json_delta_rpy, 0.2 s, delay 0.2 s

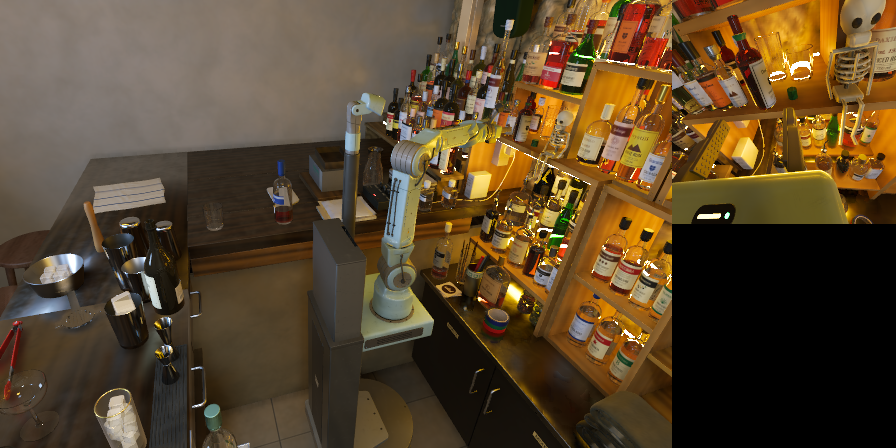R 554 182 1497, 99 11 0, 11 -99 0, 66. Camera -517 -982 1901, 29 82 -50, 95 -31 3

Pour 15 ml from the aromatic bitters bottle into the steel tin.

{"arm": {"position": {"x": 10.1, "y": 3.8, "z": -0.7}, "rotation": {"roll": 0.4, "pitch": -0.2, "yaw": 0.6}}}
